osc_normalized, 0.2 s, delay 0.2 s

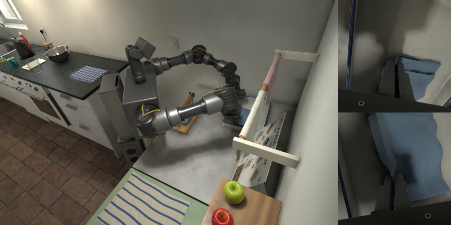R 605 -10 31, 46 13 -88, 77 -55 32, 4. L 672 96 31, 21 -27 -94, 81 -49 33, 3. Base. Camera 186 -968 1026, -1 75 -66, 98 -11 -14

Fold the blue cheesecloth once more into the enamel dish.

[-0.002, 0.000, 0.005, 0.003, -0.005, 0.001, 0.66, 0.000, -0.001, 0.005, 0.000, 0.000, 0.000, 0.67, 0.000, 0.000, 0.000]
